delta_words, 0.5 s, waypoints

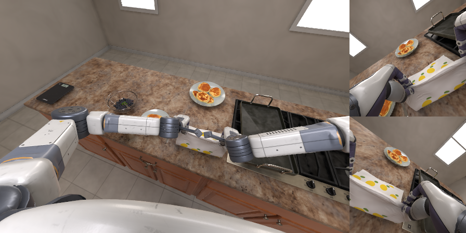R 226 576 302, -3 99 10, 41 -8 91, 0, tips 16 35 125, 20 50 125, 7 50 126, -12 47 122, -27 49 109. L 53 577 364, 13 99 4, -33 8 -94, 0, tips 17 -38 125, 22 -53 126, 5 -50 125, -12 -47 121, -27 -49 109. Base. Head 9 52. Camera 1630, 0 78 62, 100 0 0

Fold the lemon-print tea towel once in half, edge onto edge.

R right 22 up 81 away 64 tipaway 5 ccw 4t504534484i499481491m498490494r500500500l500500500 L right 22 up 82 away 65 tipaway 5 tipright 1t502467484i497522490m499508495r500500500l500500500 B500500500
